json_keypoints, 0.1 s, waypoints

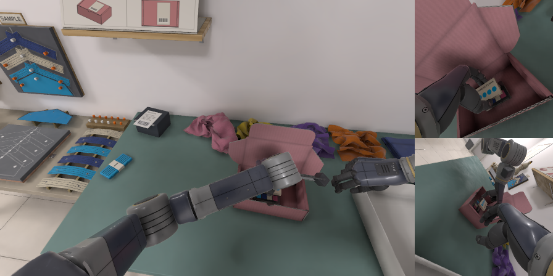R 503 -334 925, 26 17 -95, -4 99 16, 31, tips 15 24 125, 24 70 125, 6 70 125, -10 41 65, -22 40 59. L 533 -135 861, 0 0 -100, -100 9 0, 41, tips 15 -18 124, 24 -74 125, 7 -74 126, -10 -42 56, -22 -42 51. Base. Head 8 42. Camera 117 10 1422, 73 10 -67, 14 -99 0
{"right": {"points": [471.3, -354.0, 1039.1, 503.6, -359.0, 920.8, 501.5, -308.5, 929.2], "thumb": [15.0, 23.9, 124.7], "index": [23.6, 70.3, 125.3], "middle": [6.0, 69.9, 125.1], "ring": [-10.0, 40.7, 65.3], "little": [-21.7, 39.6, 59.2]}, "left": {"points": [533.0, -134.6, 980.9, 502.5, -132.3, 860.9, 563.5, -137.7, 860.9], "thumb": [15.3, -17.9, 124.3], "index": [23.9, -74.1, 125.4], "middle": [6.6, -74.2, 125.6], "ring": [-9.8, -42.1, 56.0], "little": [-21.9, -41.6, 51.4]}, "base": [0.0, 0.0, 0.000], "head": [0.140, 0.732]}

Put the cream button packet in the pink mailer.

{"right": {"points": [470.8, -353.6, 1038.5, 503.6, -358.7, 920.5, 501.4, -308.5, 928.6], "thumb": [15.3, 24.4, 123.8], "index": [23.6, 70.8, 125.3], "ring": [-10.0, 40.8, 65.2], "little": [-21.2, 39.6, 58.7]}, "left": {"points": [532.6, -135.6, 956.2, 509.2, -133.1, 836.2, 556.0, -136.9, 836.3], "thumb": [16.0, -31.1, 121.5], "index": [23.5, -67.0, 124.3], "middle": [6.3, -67.0, 123.9], "ring": [-9.9, -42.2, 55.6], "little": [-21.2, -40.8, 52.2]}, "base": [-0.3, -0.1, 0.000], "head": [0.139, 0.731]}
